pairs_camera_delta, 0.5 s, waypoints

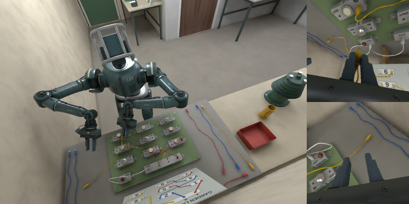R -380 284 831, -4 99 9, -99 -5 14, 30. L -177 215 852, -17 95 26, 93 24 -28, 12. Base. Camera 1005, -9 -59 -80

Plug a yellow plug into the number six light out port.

R: position x=-1 y=+0 z=+0 rotation rx=+0.0 ry=+0.0 rz=-0.1 | L: position x=+0 y=+0 z=+0 rotation rx=+0.0 ry=+0.0 rz=-0.1 grip=-12 | base forward=-5 left=+4 turn_left=+6.7
